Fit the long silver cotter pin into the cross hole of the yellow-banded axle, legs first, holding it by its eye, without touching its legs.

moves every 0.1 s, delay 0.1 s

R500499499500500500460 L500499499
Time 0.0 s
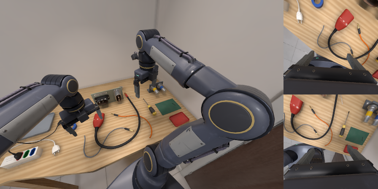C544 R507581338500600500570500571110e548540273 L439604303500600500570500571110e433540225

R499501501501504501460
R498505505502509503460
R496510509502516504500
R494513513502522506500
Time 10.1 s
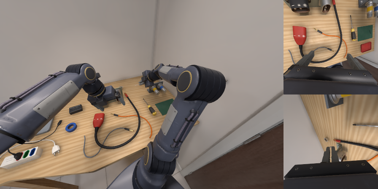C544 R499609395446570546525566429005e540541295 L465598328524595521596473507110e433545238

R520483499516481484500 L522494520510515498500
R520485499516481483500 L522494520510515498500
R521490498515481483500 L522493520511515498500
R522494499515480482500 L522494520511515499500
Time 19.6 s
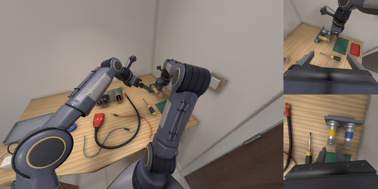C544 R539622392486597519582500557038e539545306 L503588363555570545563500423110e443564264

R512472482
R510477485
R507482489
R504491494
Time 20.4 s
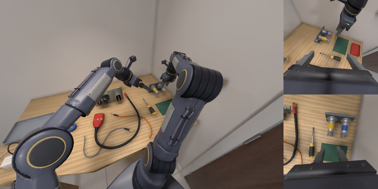C544 R544610385486597519582500557040e540541297 L503588363555570545563500423110e443564264

hold
hold
hold
hold
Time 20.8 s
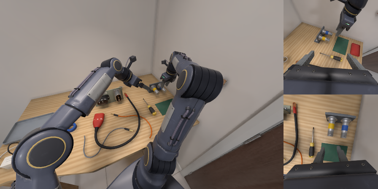C544 R544610385486597519582500557040e540541297 L503588363555570545563500423110e443564264

hold
hold
hold
hold
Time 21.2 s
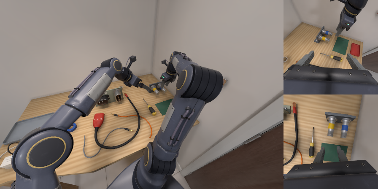C544 R544610385486597519582500557040e540541297 L503588363555570545563500423110e443564264

done
